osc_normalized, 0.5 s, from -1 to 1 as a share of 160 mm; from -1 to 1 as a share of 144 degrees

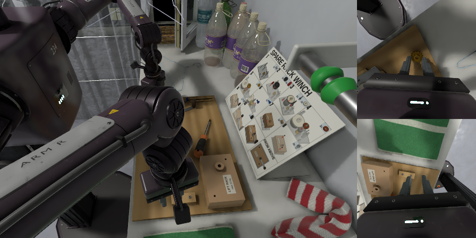R 410 -269 154, 0 0 -100, -96 -27 0, 28. L 367 231 52, 0 0 -100, 58 81 0, 29. Base. Camera 411 -460 626, 6 69 -72, 100 -9 0

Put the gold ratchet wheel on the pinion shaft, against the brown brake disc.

[0.000, 0.000, 0.000, 0.000, 0.000, 0.000, 0.49, 0.005, 0.002, -0.112, 0.000, 0.000, 0.000, 0.47, 0.000, 0.000, 0.000]
